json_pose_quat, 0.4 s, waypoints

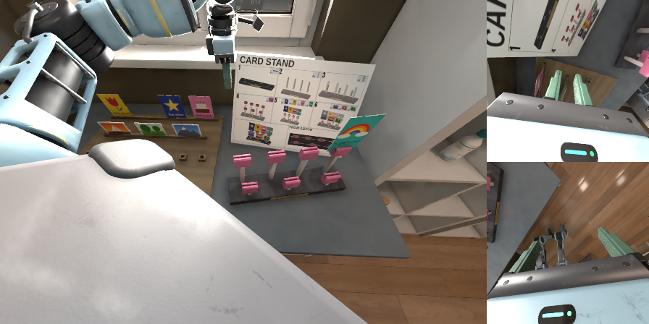R 375 -270 287, 1 1 -100, -1 -100 -1, 110. L 547 381 229, 1 -1 -100, -77 -63 0, 24. Base. Head 38 54. Camera 191 45 482, 46 36 -81, 61 -79 0
{"right": {"position": [0.375, -0.270, 0.287], "rotation": [0.004, -1.000, 0.005, -0.004], "gripper": 0.110}, "left": {"position": [0.547, 0.381, 0.229], "rotation": [0.004, 0.904, -0.428, 0.005], "gripper": 0.024}, "base": [0.000, 0.000, 0.000], "head": [0.662, 0.941]}

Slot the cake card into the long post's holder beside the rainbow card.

{"left": {"position": [0.533, 0.530, 0.168], "rotation": [0.001, 0.893, -0.450, 0.003]}}
